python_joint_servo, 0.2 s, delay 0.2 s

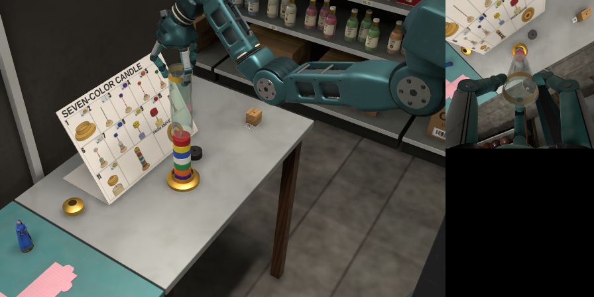R joints -10 60 73 21 -98 155, 651 145 380, 0 0 -100, -71 -71 0, 52, tips 0 -33 151, 30 17 152, -30 17 152. Torso joints 812. Base. Camera -321 797 1114, 59 -49 -64, -63 -78 1
arm.servo_j([-0.182, 1.054, 1.266, 0.373, -1.706, 2.707])
arm.gripper.move(0.052)
arm.move_thumb(0.000, -0.033, 0.151)
arm.move_index(0.030, 0.017, 0.152)
arm.move_middle(-0.030, 0.017, 0.152)
torso.move(0.812)
base.move(0.000, 0.000, 0.000)

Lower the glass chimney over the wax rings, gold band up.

arm.servo_j([-0.173, 1.040, 1.212, 0.375, -1.643, 2.674])
arm.gripper.move(0.037)
arm.move_thumb(0.000, -0.013, 0.144)
arm.move_index(0.000, 0.004, 0.138)
arm.move_middle(0.000, 0.005, 0.139)
